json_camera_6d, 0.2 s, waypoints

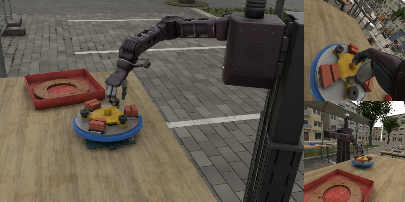R -126 -5 1212, -4 90 43, -58 33 -75, 44, tips 13 11 105, 20 67 105, 6 68 106, -8 34 55, -18 33 49. Base. Camera 651, 4 -91 -42
{"arm": {"position": [-0.126, -0.005, 1.212], "rotation": [0.815, 0.274, -0.510, -0.578, 0.329, -0.747], "gripper": 0.044, "thumb": [0.013, 0.011, 0.105], "index": [0.020, 0.067, 0.105], "middle": [0.006, 0.068, 0.106], "ring": [-0.008, 0.034, 0.055], "little": [-0.018, 0.033, 0.049]}, "base": [0.000, 0.000, 0.000]}

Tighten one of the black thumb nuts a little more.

{"arm": {"position": [-0.119, 0.005, 1.188], "rotation": [0.949, 0.166, -0.269, -0.314, 0.394, -0.864], "gripper": 0.045, "thumb": [0.013, 0.011, 0.105], "index": [0.020, 0.067, 0.105], "middle": [0.005, 0.069, 0.105], "ring": [-0.008, 0.034, 0.054], "little": [-0.017, 0.033, 0.049]}, "base": [0.000, 0.000, 0.000]}
